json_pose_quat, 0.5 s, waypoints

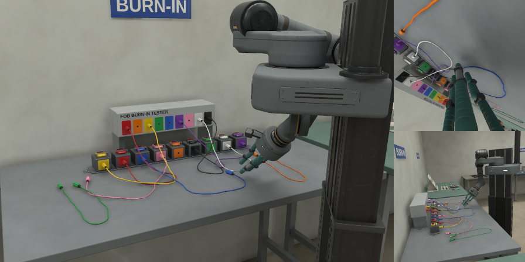R 194 -317 45, 55 -47 -69, -52 45 -72, 28. Base. Camera 113 973 526, 19 -95 -26, -98 -20 0
{"arm": {"position": [0.194, -0.317, 0.045], "rotation": [0.165, -0.383, 0.836, -0.357], "gripper": 0.028}, "base": [0.000, 0.000, 0.000]}

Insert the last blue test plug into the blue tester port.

{"arm": {"position": [0.233, -0.328, 0.026], "rotation": [0.177, -0.406, 0.826, -0.349], "gripper": 0.017}}
